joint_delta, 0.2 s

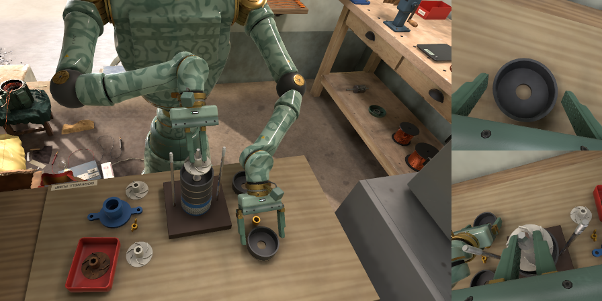R joints 81 13 -76 104 73 -122 -59, 553 -2 246, 71 0 -70, -1 -100 -1, 18. L joints 68 22 -79 65 41 -58 -102, 701 158 52, 72 0 -70, 0 -100 0, 102. Torso joints 329. Base. Camera 998 -91 782, -63 22 -74, 23 97 10

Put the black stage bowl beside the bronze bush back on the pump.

R458506469490428556483482 L497480497456490526491500 B500500500
